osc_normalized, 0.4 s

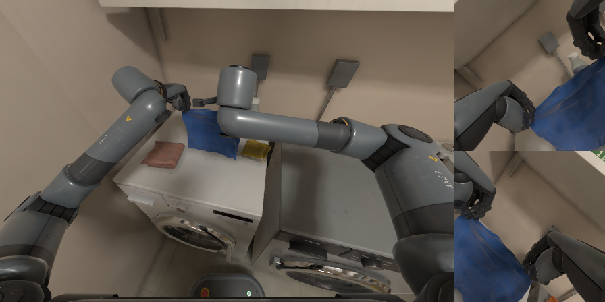R 593 -19 1088, 34 -7 -94, 94 -3 34, 0, tips 17 46 121, 24 53 124, 6 56 124, -13 50 121. L 639 157 1067, 33 -9 -94, -91 23 -34, 0, tips 18 -45 121, 25 -59 125, 6 -56 124, -13 -52 121. Base. Head 0 46. Camera 131 0 1365, 70 0 -72, 0 -100 0

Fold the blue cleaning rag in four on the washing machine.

[-0.015, 0.012, -0.059, 0.000, 0.000, 0.000, 1.00, 0.000, 0.000, 0.000, 0.000, 0.000, 0.000, 0.000, 0.000, 0.000, 0.000, 0.000, 0.000, -0.010, 0.012, -0.062, 0.000, 0.000, 0.000, 1.00, 0.000, 0.000, 0.000, 0.000, 0.000, 0.000, 0.000, 0.000, 0.000, 0.000, 0.000, 0.000, 0.000, 0.000, 0.000, 0.000, 0.000]
